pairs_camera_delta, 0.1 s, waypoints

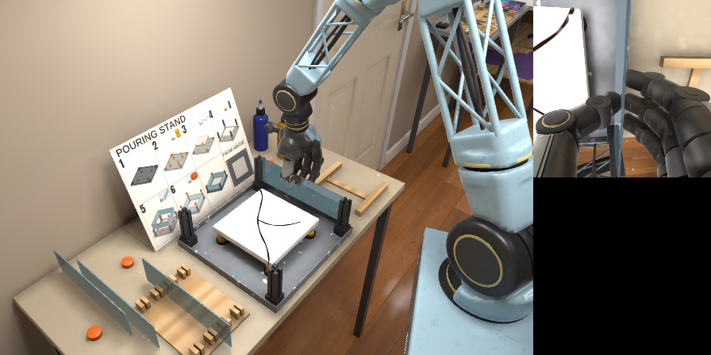R 92 -1 1242, 9 72 69, 64 -57 52, 0, tips 0 -12 174, 30 8 177, 0 9 177, -30 9 177. Base. Camera 897, 0 -78 -62

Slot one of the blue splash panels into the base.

position x=+0 y=+8 z=+5 rotation rx=+0.4 ry=-0.3 rz=+0.4 grip=+1 thumb thumb_x=+0 thumb_y=+12 thumb_z=-5 index index_x=+0 index_y=-7 index_z=-3 middle middle_x=+0 middle_y=-5 middle_z=-2 ring ring_x=+0 ring_y=-7 ring_z=-3 | base forward=+1 left=+0 turn_left=+0.0
